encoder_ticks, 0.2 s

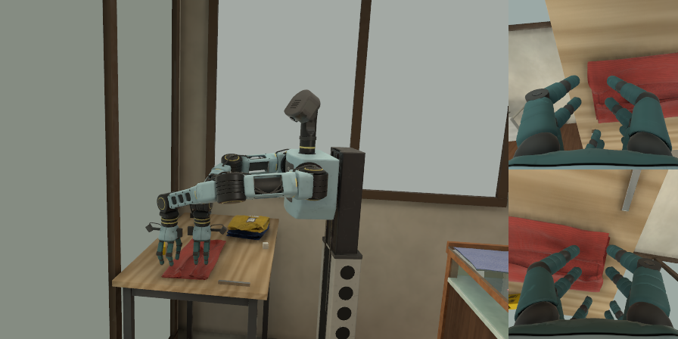R joints 89 -6 -109 70 94 -75 -15, 446 80 877, 0 -5 -100, 0 100 -5, 36, tips 19 -26 131, 19 26 131, -19 27 131, -19 -26 131. L joints 89 16 -111 64 -79 70 -59, 563 91 876, -1 -4 -100, -25 -97 4, 37, tips 18 26 131, 19 -26 131, -19 -26 131, -19 26 131. Torso joints 717. Base. Camera 344 1494 1450, -6 -99 -16, -100 5 4
3055,1983,813,2841,3122,1195,1876,36,19,-26,131,19,26,131,-19,27,131,-19,-26,131,3066,2233,787,2772,1149,2839,1378,37,18,26,131,19,-26,131,-19,-26,131,-19,26,131,717,0,0,2048

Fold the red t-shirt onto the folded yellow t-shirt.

3038,1940,814,2785,3121,1192,1961,36,19,-26,131,19,26,131,-19,27,131,-19,-26,131,3056,2209,790,2741,1155,2834,1423,37,18,27,131,19,-27,131,-19,-26,131,-19,26,131,717,0,0,2048
